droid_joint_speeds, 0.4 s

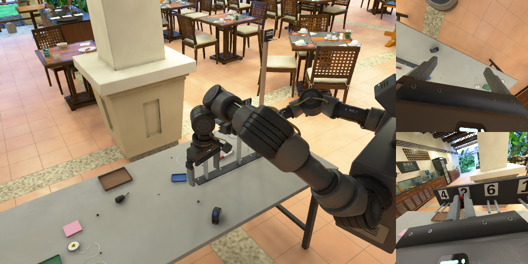R joints 97 -2 -132 59 -8 -56 -41, 854 -32 422, 100 3 3, 3 -100 0, 11. L joints -31 147 32 92 -73 46 130, 509 405 522, 0 0 -100, 0 100 0, 110. Torso joints 818. Base. Camera -63 988 1194, 61 -60 -53, -72 -69 -4

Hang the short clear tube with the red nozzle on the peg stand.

[0.00, 0.00, 0.00, 0.00, 0.00, 0.00, 0.00, 0.73, 0.00, 0.00, 0.00, 0.00, 0.00, 0.00, 0.00, 0.00, 0.000, 0.000, 0.000, 0.000]
